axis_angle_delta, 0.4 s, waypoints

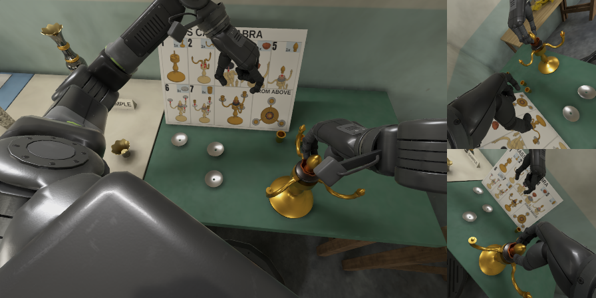R 341 18 213, -1 -1 -100, 66 75 -1, 22, tips 15 29 125, 24 67 125, 6 66 126, -10 40 65, -22 39 59. L 423 259 222, 0 0 -100, -20 98 0, 40, tips 15 -9 116, 15 -84 117, 6 -44 74, -10 -40 66, -21 -39 59. Base. Head 35 57. Camera 69 41 609, 41 32 -85, 58 -82 -2

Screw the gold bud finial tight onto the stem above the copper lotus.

right position: -0.1 0.1 0.2; rotation: 0.00 0.00 1.00 10.1; gripper: 0.7; thumb: 0.0 1.0 -0.3; index: -0.1 -0.3 -0.1; middle: 0.0 -0.5 -0.2; ring: 0.0 0.0 -0.3; little: 0.1 0.0 -0.3
left position: 0.0 0.1 0.0; gripper: 4.0; thumb: 0.0 0.0 0.0; index: 0.0 0.0 0.0; middle: 0.0 0.0 0.0; ring: 0.0 0.0 -0.1; little: 0.0 -0.1 -0.1
base: 0.0 0.0 0.0
